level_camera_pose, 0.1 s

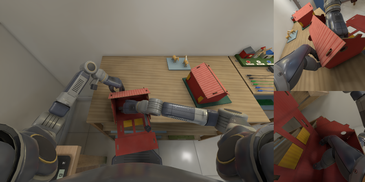R -45 643 266, -6 91 41, -100 -5 -4, 80, tips 8 0 124, 20 95 125, 6 95 125, -10 41 64, -21 39 59. L -124 602 356, 2 99 -15, -99 0 -13, 1, tips 16 -38 125, 20 -48 122, 7 -60 125, -10 -40 66, -22 -39 59. Base. Head 0 58. Camera 1509, 0 85 53, 100 0 0
R489661316494591541400495496080t500500500i500500500m500500500r500500500l500500500 L469650339502599485401500487001t500500500i500500500m500500500r500500500l500500500 B500500500 E500500

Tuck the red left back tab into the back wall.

R490666318499592540400500498081t507499500i504500501 L469651339502599485403498475000t499494497i501499501r500500499
